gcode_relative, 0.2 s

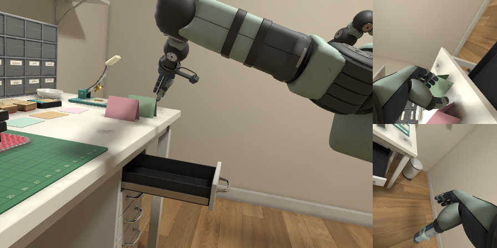R 439 -270 929, 0 0 -100, 100 0 0, 81, tips 13 -10 103, 18 89 104, 3 90 105, -11 90 102. L 628 243 842, 34 17 -92, -78 60 -18, 42, tips 13 -12 104, 18 -67 105, 3 -67 105, -11 -67 102. Camera -183 707 954, 79 -57 -21, -56 -82 12

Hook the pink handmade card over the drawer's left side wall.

T2 G91 G1 X31.1 Y32.8 Z7.5 A4.5 B2.1 C-4.7 S42.1
